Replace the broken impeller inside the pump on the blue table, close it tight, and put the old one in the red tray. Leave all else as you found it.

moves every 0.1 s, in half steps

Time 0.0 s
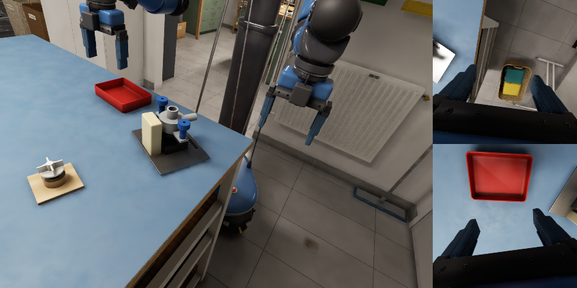C537 R436569414500600500591500458094e470535482 L549569358500600500591500458094e572533431

L500500500500500500460
L486500502500504500460
L464500504500512500460
L438502507500522500500
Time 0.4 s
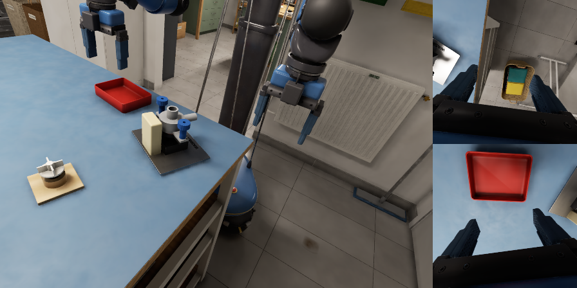C537 R436569414500600500591500458094e470535482 L544570359500600500588500452084e570533431

L415504510500530500460
L401504511500534500465
L396502510500534500500
L399504512500534502500
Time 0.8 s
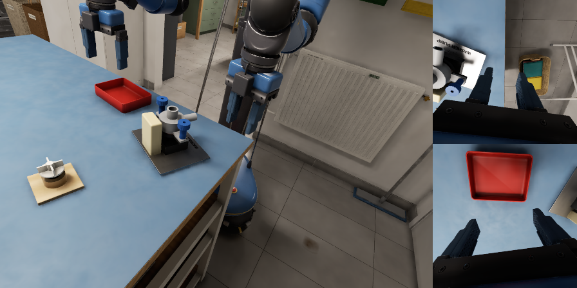C537 R436569414500600500591500458094e470535482 L522570361501600500573500432042e562530429

L399504512500536502500
L399504512500536500500
L401502511498534500500
L417502509498528502500
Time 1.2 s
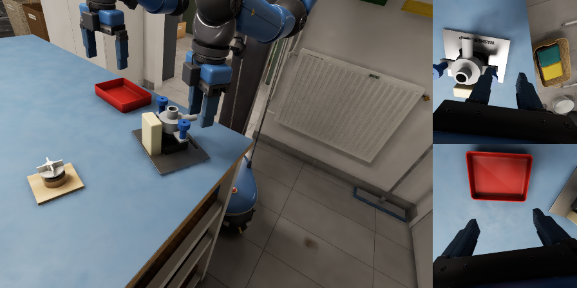C537 R436569414500600500591500458094e470535482 L500572364501600500553499415042e550524426

L440502507500520502500
L466500504500512502500
hold
hold
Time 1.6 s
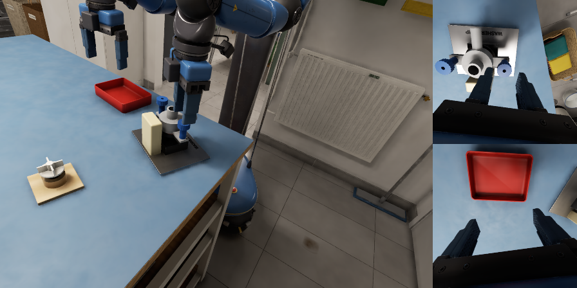C537 R436569414500600500591500458094e470535482 L494572364500600500546500411042e545521425

hold
L500500500500500500500
L498502500500506500500
L500504502500514500500
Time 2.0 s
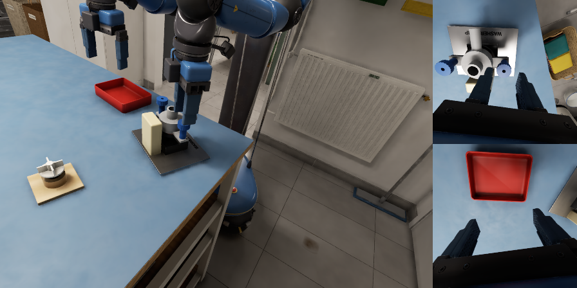C537 R436569414500600500591500458094e470535482 L494572364500600500543500410042e545521425

L500506502500522500500
L502508502500528500500
L502510502500530500500
L502512504500530498500
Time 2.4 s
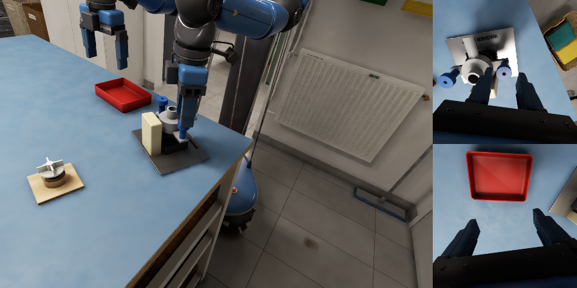C537 R436569414500600500591500458094e470535482 L494574364500600500523500403042e546521425

L500514502500524498500
L500516502500516500500
L500518502
L500520502500502500476
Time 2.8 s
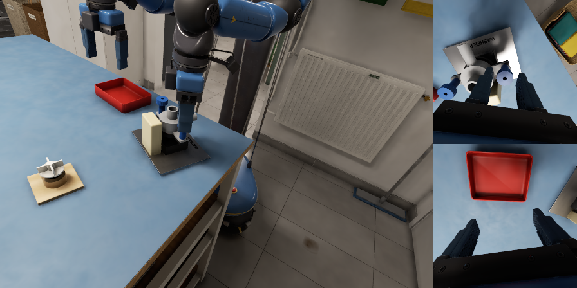C537 R436569414500600500591500458094e470535482 L494578365500600500513500401042e546521426

L500514500
hold
hold
L500500500
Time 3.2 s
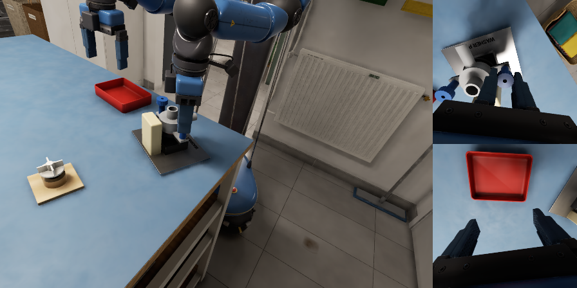C537 R436569414500600500591500458094e470535482 L494579365500600500513500401027e546521426

hold
hold
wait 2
L500500500500450500500
L500500500500400500500
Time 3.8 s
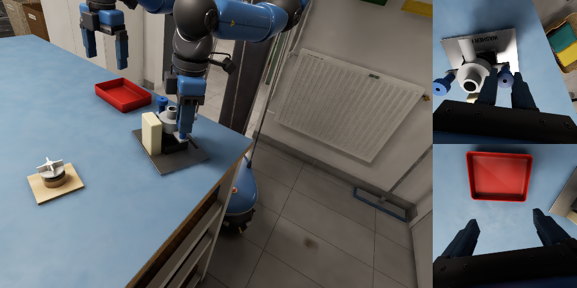C537 R436569414500600500591500458094e470535482 L494579365500600500538500408027e546521425

L500500500500384500500
L500500500500382500500
L500500500498382500500
L500500500498382500500
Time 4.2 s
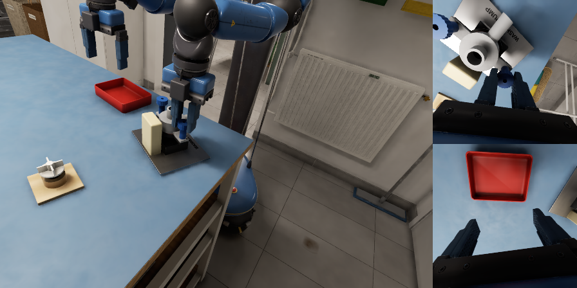C537 R436569414500600500591500458094e470535482 L494579365500600500596500471027e546521425

L500500500500382500500
L500500500500382500500
L500500500500382500500
L500500500500382500500
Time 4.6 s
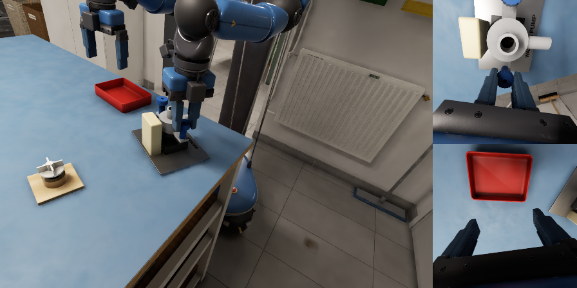C537 R436569414500600500591500458094e470535482 L494579365500600500582500557027e546521425

L500500500500382500500
L500500500500382500500
L500500500500382500500
L500500500500382500500
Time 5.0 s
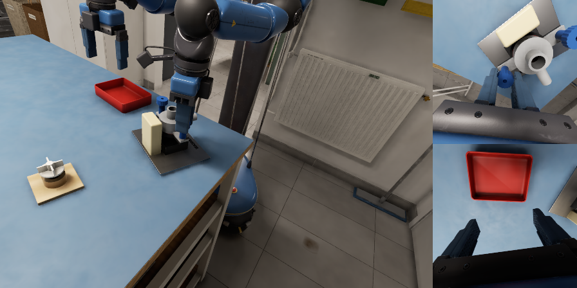C537 R436569414500600500591500458094e470535482 L494579365500600500507500600027e546521426

L500500500500382500500
L500500500500390500510
L500500500500424500509
hold
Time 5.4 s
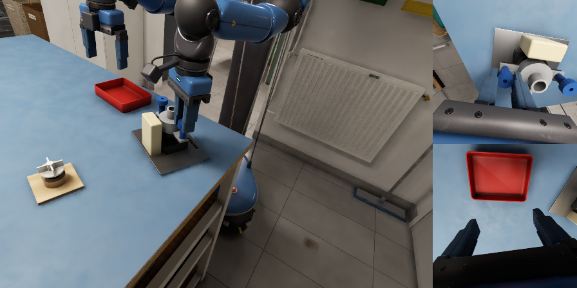C537 R436569414500600500591500458094e470535482 L494579365500600500444500583031e546521426

L500500500500536500500
L500500500500592500500
L500500500500614500500
L500500500500618500500
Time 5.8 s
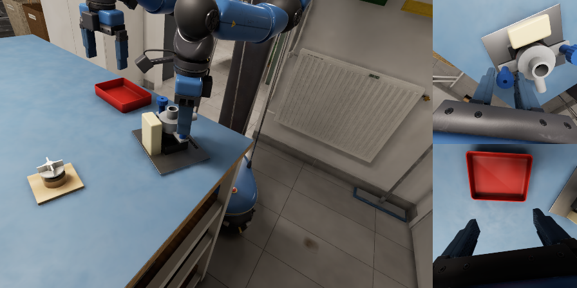C537 R436569414500600500591500458094e470535482 L494579365500600500506500600036e546521426

L500498500500618500500
L500498500500618500500
L500500500500618500500
L500500502500618500500
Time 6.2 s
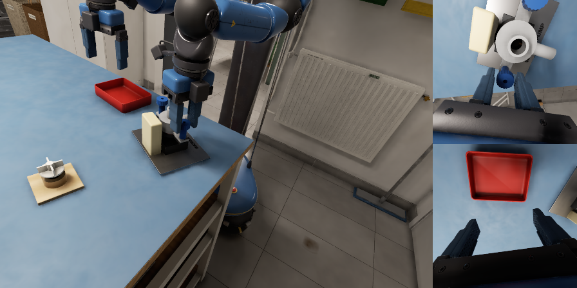C537 R436569414500600500591500458094e470535482 L494579365500600500582500557036e546521426

L500500502500618500500
L500500500500618500500
L500498500500618500500
L500498500500618500500
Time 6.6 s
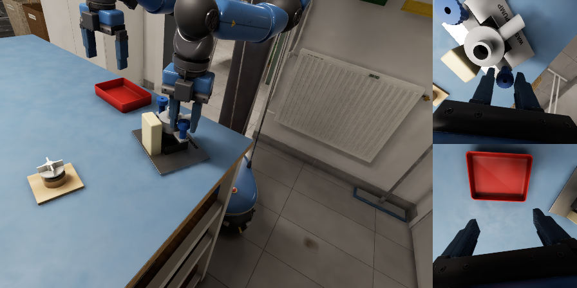C537 R436569414500600500591500458094e470535482 L494579365500600500596500472036e546521426

L500500500500618500500
L500500500500618500500
L500500502500618500500
L500500502500618500500
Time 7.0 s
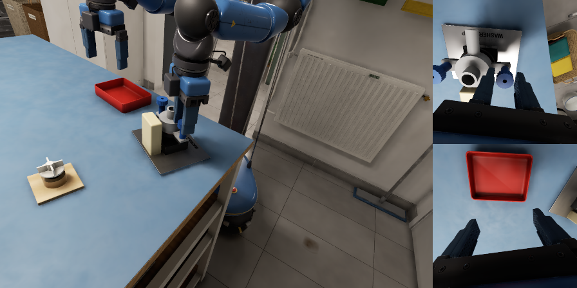C537 R436569414500600500591500458094e470535482 L494579365500600500538500407036e546521426

L500498500500618500500
L500498500500618500500
L500500500500618500500
L500500500500618500500
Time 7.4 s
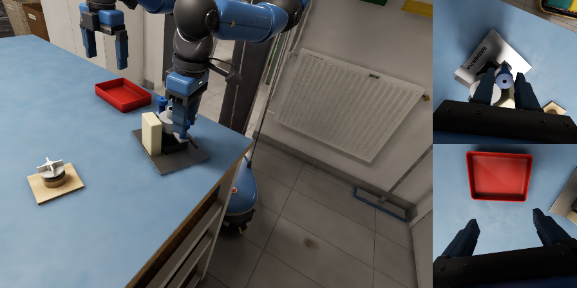C537 R436569414500600500591500458094e470535482 L494579365500600500451500413036e546521425

L500498500500618500500
L502498502500618500500
L500500502498618500500
L500500500500618500483
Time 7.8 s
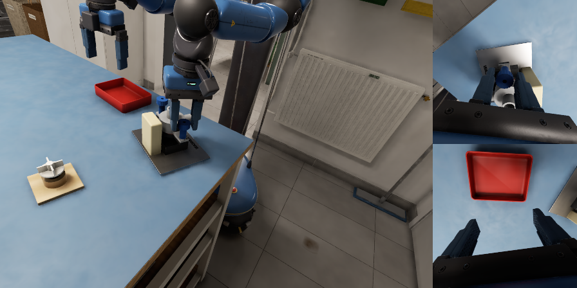C537 R436569414500600500591500458094e470535482 L494579365500600500401500484036e546521426

L500500500500618500500
L500500500500610500500
L500500500500568500500
L500498500500524500500
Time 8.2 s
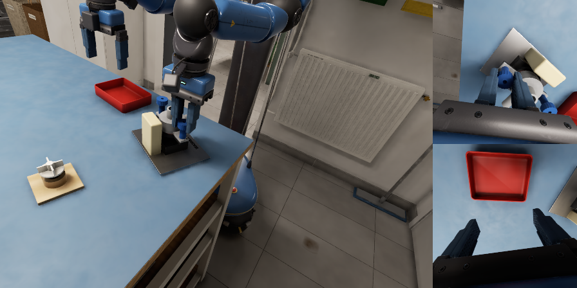C537 R436569414500600500591500458094e470535482 L494579365500600500411500546027e546521426

hold
hold
L500498500500498500490
hold
hold
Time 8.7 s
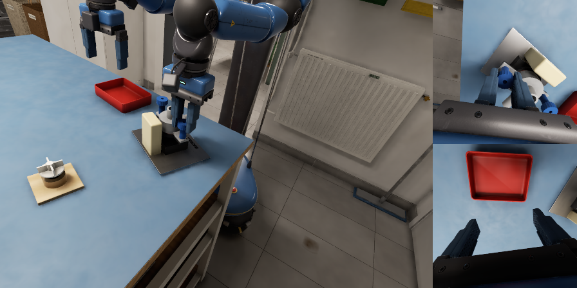C537 R436569414500600500591500458094e470535482 L494579365501600500411501546026e546521426

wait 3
L500496500
hold
hold
L500496500500452500500
L500496500500402500500
L500496500500384500500
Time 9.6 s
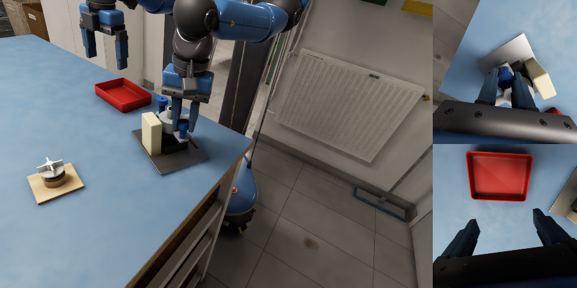C537 R436569414500600500591500458094e470535482 L494579365501600500400501500026e546521426

L500496500500384500500
L500496500498384500500
L500496500498384500500
L500496500498384500500
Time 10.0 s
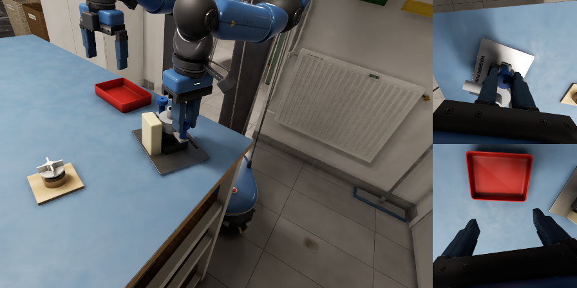C537 R436569414500600500591500458094e470535482 L494579365500600500436500423026e546521426

L500496500500382500500
L500496500500382500500
L500496500498384500500
L500496500498384500500
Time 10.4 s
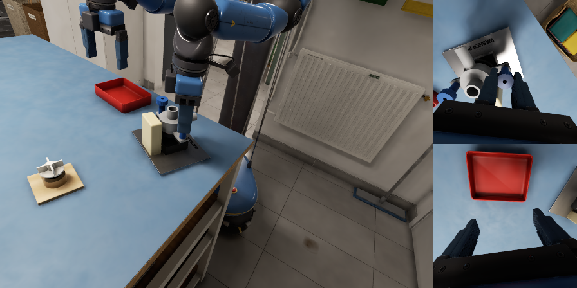C537 R436569414500600500591500458094e470535482 L494579365500600500519500402026e546521426

L500496500498384500500
L500496500498384500500
L500496500498382500500
L500496500498382500500
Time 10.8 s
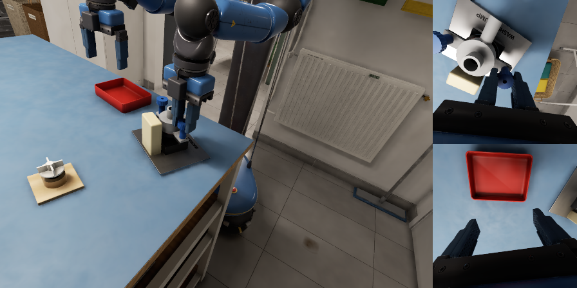C537 R436569414500600500591500458094e470535482 L494579365500600500589500453026e546521426

L500496500500384500500
L500496500500384500500
L500496500500382500500
L500496500500384498500
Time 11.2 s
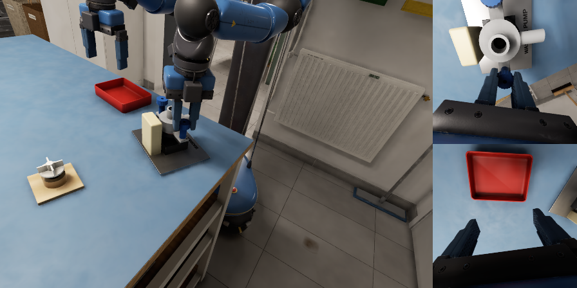C537 R436569414500600500591500458094e470535482 L494579365500600500592500539026e546521426

L500496500500384498500
L500496500500382500500
L500496500500382500500
L500496500500384498500
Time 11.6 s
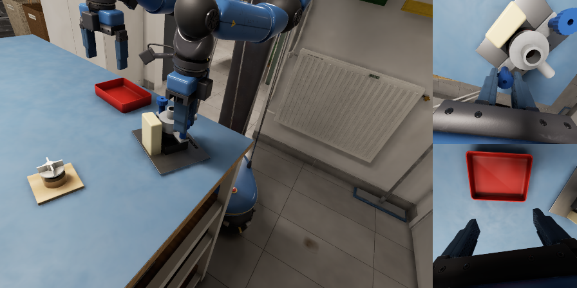C537 R436569414500600500591500458094e470535482 L494579365500600500528500596026e546521426

L500496500500384498500
L500496500500384500500
L500496500500390500510
L500496500500424500500
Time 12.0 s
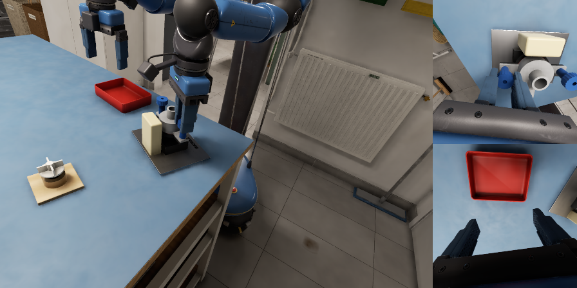C537 R436569414500600500591500458094e470535482 L494579365500600500449500586026e546521426

hold
L500496500500536500500
L500496500500592500500
L502500502500614500500
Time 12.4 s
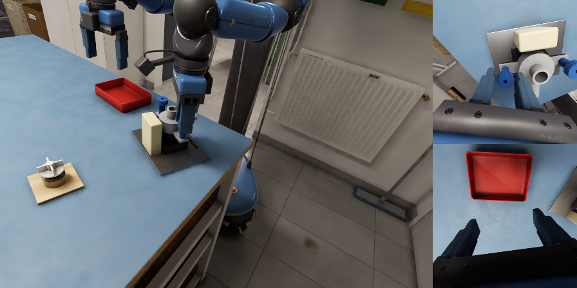C537 R436569414500600500591500458094e470535482 L494579365500600500484500599036e546521425

L502502502500618500500
L500502502500618500500
L500500502500618500500
L500500502500618500500
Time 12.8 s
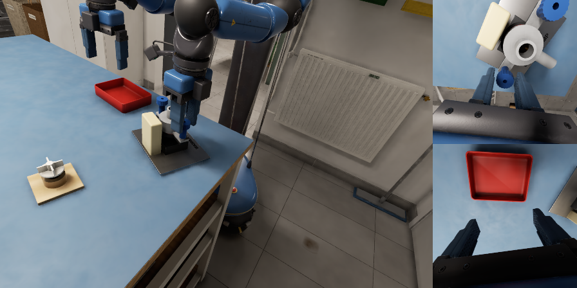C537 R436569414500600500591500458094e470535482 L494579365500600500567500574036e546521426

L500500500500618500500
L500498500500618500500
L500498500500618500500
L502500500500618498500
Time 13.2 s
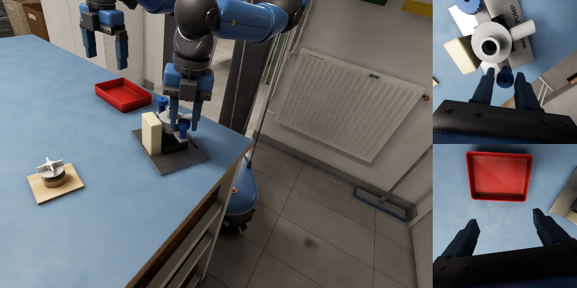C537 R436569414500600500591500458094e470535482 L494579365500600500600500494036e546521426

L502500500500618498500
L500498502500618500500
L500498502502618500500
L500500500500618500500
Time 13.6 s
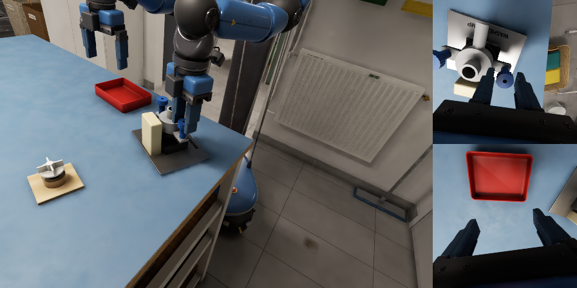C537 R436569414500600500591500458094e470535482 L494579365500600500557500418036e546521426

L500500500500618500500
L500500502500618500500
L500498500500618500500
L500500500500618500500
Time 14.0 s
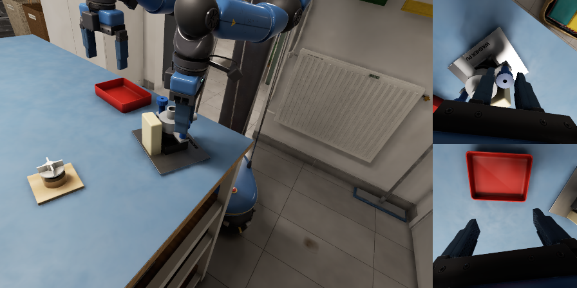C537 R436569414500600500591500458094e470535482 L494579365500600500471500404036e546521426

L500500500500618500500
L500498500500616500500
L500498500500618500500
L500500502500618500500
